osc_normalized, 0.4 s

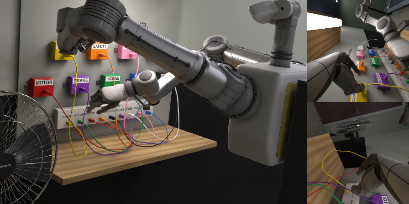R 680 220 179, 70 16 -69, -2 98 21, 21, tips 14 25 134, 16 77 136, 7 47 80, -11 44 71. L 705 284 413, 73 -21 -65, -3 94 -34, 20, tips 14 -25 134, 16 -77 136, 7 -47 79, -11 -44 71. Base. Camera -646 1217 588, 70 -69 -21, -68 -72 10

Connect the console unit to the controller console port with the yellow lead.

[-0.336, -0.419, 0.116, -0.004, 0.001, -0.001, 0.60, 0.000, 0.000, 0.000, 0.000, 0.000, 0.000, 0.000, 0.000, 0.000, 0.000, 0.000, 0.000, -0.406, -0.042, -0.007, 0.000, 0.000, 0.000, 0.61, 0.000, 0.000, 0.000, 0.000, 0.000, 0.000, 0.000, 0.000, 0.000, 0.000, 0.000, 0.000, 0.000, 0.000, 0.000]
